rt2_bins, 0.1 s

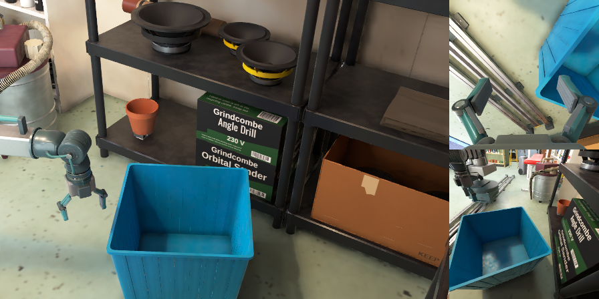R 337 -647 264, 0 -1 -100, 86 -52 0, 96. Base. Camera -428 -1471 1264, 73 37 -58, 49 -87 6

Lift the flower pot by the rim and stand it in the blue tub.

0 143 135 127 128 128 119 106 128 128 128
